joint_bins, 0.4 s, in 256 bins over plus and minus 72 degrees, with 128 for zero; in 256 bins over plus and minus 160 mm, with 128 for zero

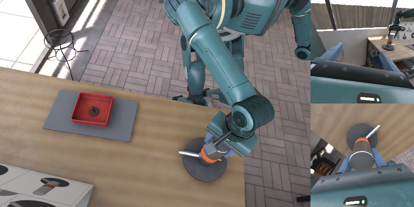R joints -45 139 30 72 -50 79 69, 528 -393 948, 0 0 -100, -86 -50 0, 56. L joints 24 24 17 140 -109 78 -16, 423 184 1065, 72 -69 -7, -69 -69 -22, 110. Torso joints 268. Base. Camera 636 -659 1504, -46 21 -86, 32 95 6

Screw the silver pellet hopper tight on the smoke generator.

128 128 128 128 128 127 216 106 128 128 128 128 128 128 128 255 129 128 128 128
